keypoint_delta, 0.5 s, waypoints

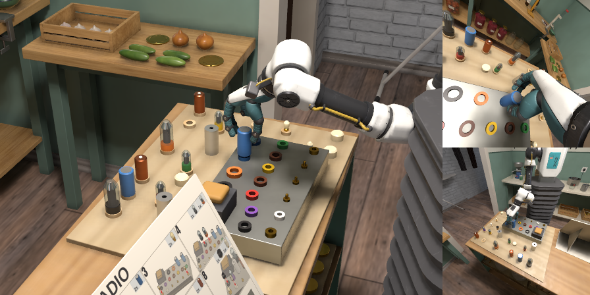R 49 756 1253, 1 100 0, -77 1 64, 37, tips 15 21 124, 24 73 126, 6 73 126, -10 40 62, -21 39 57. Base. Camera 882, 0 53 85, 100 0 0

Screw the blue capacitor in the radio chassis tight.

R501500499504499557493499446t500500500i500499500m500500500r500500504l500501502 B500500500
